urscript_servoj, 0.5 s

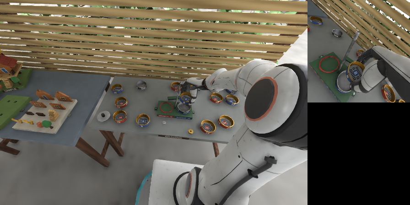R joints 11 6 123 43 34 -78, 586 10 130, -2 11 -99, 95 33 1, 83, tips 21 14 177, 34 118 178, 9 119 178, -14 61 79, -31 59 72. Torso joints 475. Base. Camera 17 165 736, 63 8 -77, 12 -99 0
servoj([0.1966, 0.1047, 2.1452, 0.7483, 0.5977, -1.3639])
rq_move(99)
set_thumb([0.021, 0.014, 0.177])
set_index([0.034, 0.118, 0.178])
set_middle([0.009, 0.119, 0.178])
set_ring([-0.014, 0.061, 0.079])
set_little([-0.031, 0.059, 0.072])
set_torso([0.475])
set_base([0.000, 0.000, 0.0000])

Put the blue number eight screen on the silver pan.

servoj([0.1749, 0.0590, 2.2865, 0.8997, 0.4602, -1.3931])
rq_move(127)
set_thumb([0.023, 0.044, 0.173])
set_index([0.033, 0.103, 0.177])
set_middle([0.008, 0.104, 0.176])
set_ring([-0.014, 0.062, 0.079])
set_little([-0.030, 0.059, 0.072])
set_base([0.000, 0.000, 0.0005])
